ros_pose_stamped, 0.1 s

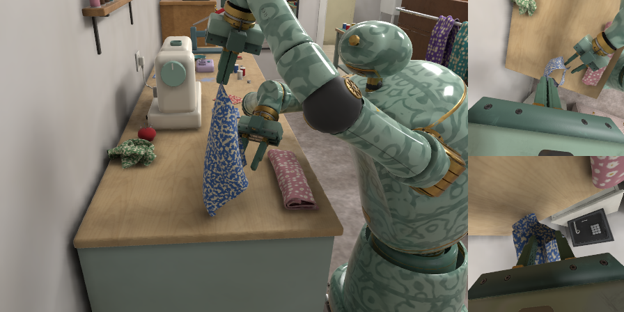R 536 67 238, 42 69 -59, -85 52 -1, 36. L 591 98 463, 26 -17 -95, -97 -5 -25, 2. Base. Camera 622 902 686, -6 -89 -46, -100 7 0
right_pose: {position: {x: 0.5361, y: 0.0668, z: 0.2383}, orientation: {x: -0.439, y: 0.777, z: 0.219, w: 0.394}}
right_gripper: {position: 0.0365}
left_pose: {position: {x: 0.5912, y: 0.0979, z: 0.4633}, orientation: {x: -0.710, y: 0.687, z: -0.153, w: 0.031}}
left_gripper: {position: 0.0017}
base: {forward: 0.0000, left: 0.0000, turn_left: 0.000}

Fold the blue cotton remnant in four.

right_pose: {position: {x: 0.5361, y: 0.0668, z: 0.2385}, orientation: {x: -0.439, y: 0.777, z: 0.219, w: 0.394}}
right_gripper: {position: 0.0004}
left_pose: {position: {x: 0.5909, y: 0.0978, z: 0.4634}, orientation: {x: -0.709, y: 0.687, z: -0.153, w: 0.031}}
left_gripper: {position: 0.0000}
base: {forward: 0.0001, left: 0.0000, turn_left: 0.000}
